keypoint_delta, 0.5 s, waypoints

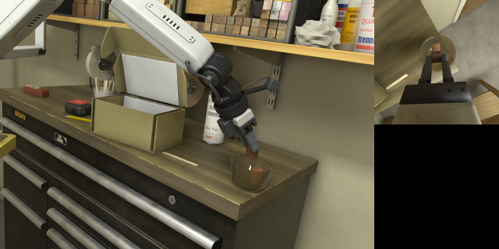R 166 217 712, 54 81 25, 42 0 -91, 19. Camera 321, 3 26 97, 99 -12 0

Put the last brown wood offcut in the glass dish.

R528528512452530472446530484
